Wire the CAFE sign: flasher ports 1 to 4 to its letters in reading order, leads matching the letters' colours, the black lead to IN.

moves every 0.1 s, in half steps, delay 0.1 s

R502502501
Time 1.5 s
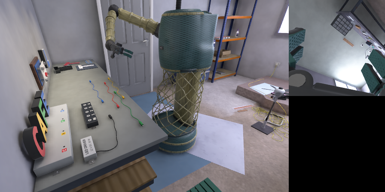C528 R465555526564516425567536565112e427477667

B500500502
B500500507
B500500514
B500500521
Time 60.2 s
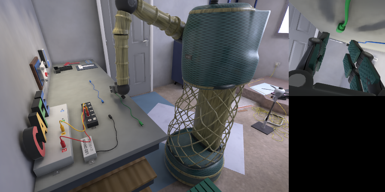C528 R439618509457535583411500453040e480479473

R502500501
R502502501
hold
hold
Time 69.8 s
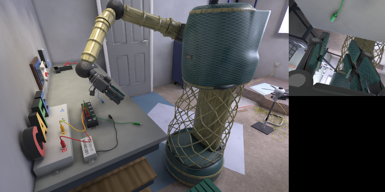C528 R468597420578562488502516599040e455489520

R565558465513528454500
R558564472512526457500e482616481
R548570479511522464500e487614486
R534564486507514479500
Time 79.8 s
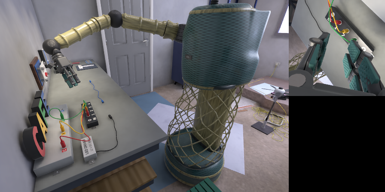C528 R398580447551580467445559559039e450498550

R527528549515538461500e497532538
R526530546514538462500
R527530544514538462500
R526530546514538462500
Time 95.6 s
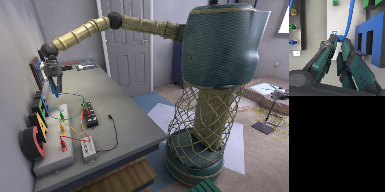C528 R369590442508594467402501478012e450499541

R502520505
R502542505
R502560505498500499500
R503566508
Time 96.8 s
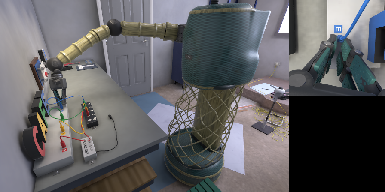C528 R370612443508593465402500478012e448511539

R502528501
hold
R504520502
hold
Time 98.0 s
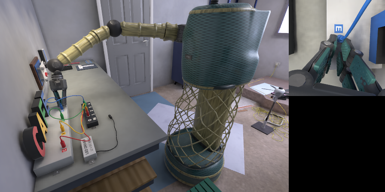C528 R370613443508594466402500478012e448512539

R503502503
R503504503500498500517
hold
hold
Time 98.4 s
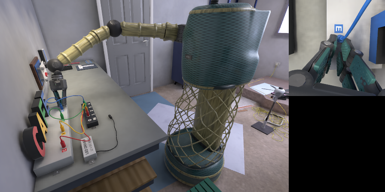C528 R370613443508594466403500477017e448512539

hold
R500484504
R498460510
R499432517500500500511
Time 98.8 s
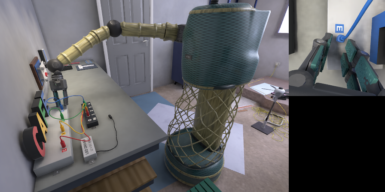C528 R370611444509594466403501477029e448510540

R501408522504500502500
R524406515515496506500
R561418496531494513500e525398467
R590438478544490519500
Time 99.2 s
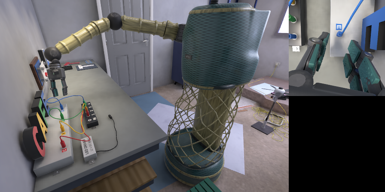C528 R371594447507595470403500476040e450497543

R606456471550490521500
R612472472551490524500
R612484472551490524500
R614492468551490522500e569438355
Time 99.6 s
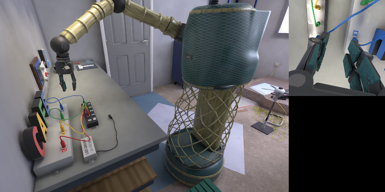C528 R396583440490599509406493467040e464466520

R616498463551490522500
R616506463550490521500
R616514463550490521500
R613530466551490522500e584526340
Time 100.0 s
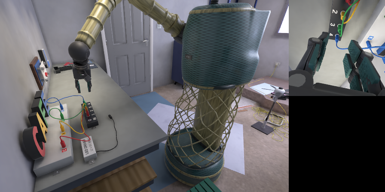C528 R420583432472586542410492457040e482457489

R606550467551490522500e559566358
R591570471550490521500e526604385
R575586478548490521500e496638407
R559594484546490520500e491654420
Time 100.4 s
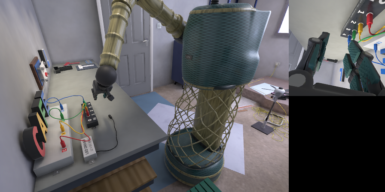C528 R441594424456560567415495448040e489475465

R544600495540492519500e498654428
R528592501529494514500e508630440
R509574508515496506500e507590464
R499546513e500552485
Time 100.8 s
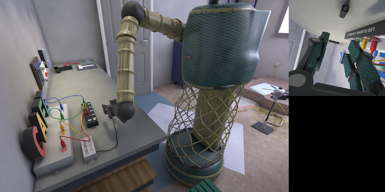C528 R449614423447535577418500443040e489500454

R501520509
R501506503499500502500
R502502501
hold
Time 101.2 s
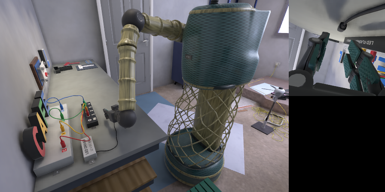C528 R449618424446534577418500443040e489502453

hold
hold
R501498503
hold
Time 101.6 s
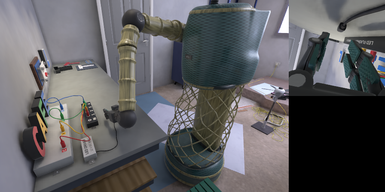C528 R449618424446534577418500443040e489502453

hold
hold
R500508504500500500484
R501514507501500498500
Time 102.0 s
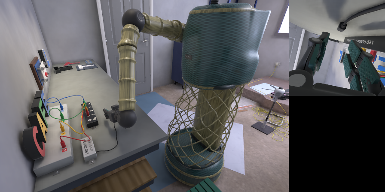C528 R448618424446534577418500443039e489502453

R501520507
R499524506
R500522504
R501516503500502500476
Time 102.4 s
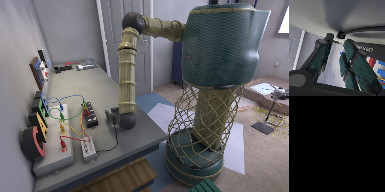C528 R448623425447534577418501443024e489505453

hold
R501504503
hold
R501500503498500499500
R501480503495502502500e492492509
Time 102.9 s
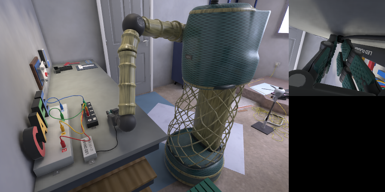C528 R448624425447534578417501444012e489506452

R498458504489508504500e490468518
R498448504478518506500e485458524
R497450501467528510500
R494454499462534512500
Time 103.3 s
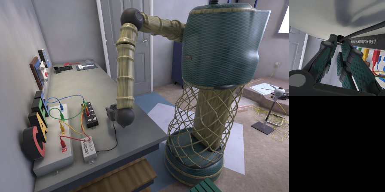C528 R448616425451540578414493450012e486499457

R492456499460536513500
R494454498457536514500e472454551
R493454497457536514500
R490454498458536512500
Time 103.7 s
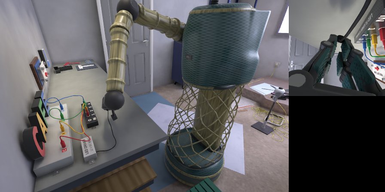C528 R447605424468561572406470483012e480483470

R490456498458536512500
R489456495457536514500
R487456494457536514500e479460563
R483456493458536512500
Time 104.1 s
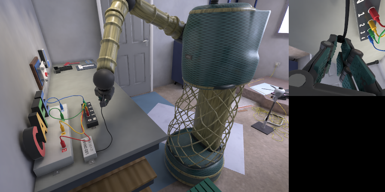C528 R445596422477577559409461515012e477474481

R480462491458536512500
R471468487457536514500
R468478484457536514500
R461494483457536514500e481496544
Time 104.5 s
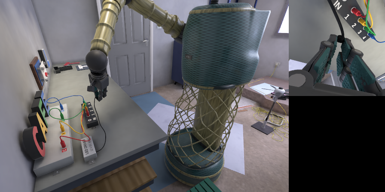C528 R439587419481592535425464556012e473463498

R460512483457534514500
R465528485457534514500
R474536489457534514500
R482538492460532513500
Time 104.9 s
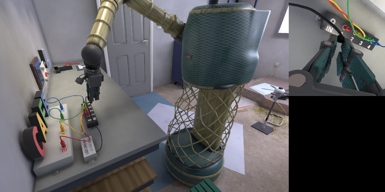C528 R430591415477597510448479583012e471462505

R485538494464528513500e499504497
R490532498472522510500e502504490
R496524500480516507500
R499512502489508504500
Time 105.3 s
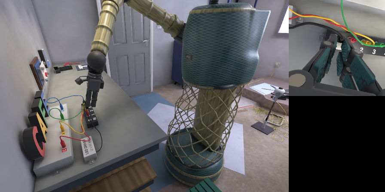C528 R427598413470595491467498594012e472461505

R501504503
hold
hold
hold
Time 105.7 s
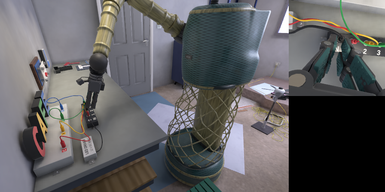C528 R427599413468594490469500595012e472460504

R501526503497502501500
R500552504
R502562505e493538466
R501556503499500502500e492540468
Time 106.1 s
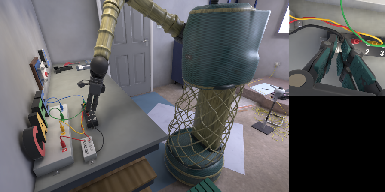C528 R427604413468594489470501595012e472463501

R501542503e493532475
R503528503e495524481
R501520503e497520486
R501520503e497520488
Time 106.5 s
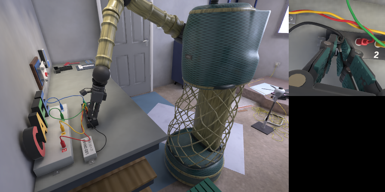C528 R427614413467594489470501595012e471468496

R501526503e492526488
R501528503e491526490
R501526503e491528492
Re489526495
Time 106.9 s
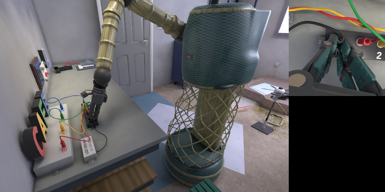C528 R427616414466593488470501595012e472469494

hold
hold
R502508501
R502498501
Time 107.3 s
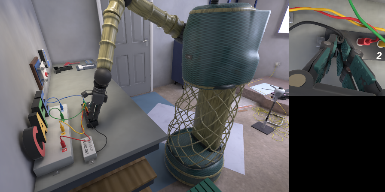C528 R427616414466593488470501595012e472469494

R502496501
hold
hold
R502500501
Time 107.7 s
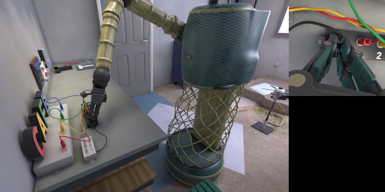C528 R427616414467594489470500595012e471469495

R502502501497500501517
hold
hold
hold
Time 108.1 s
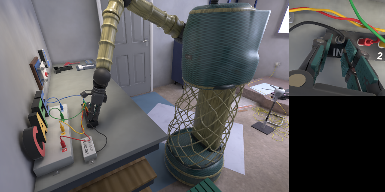C528 R427616413467594488470501595029e471469495

R502496505
R510482507
R519464511e505480513
R532446516e513462521
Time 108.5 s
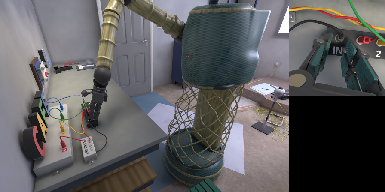C528 R429612414467594488470501595029e472465497

R544438523500500500530e521450522
R553434529e527442523
R556436531e529442523
R556440531e529446523
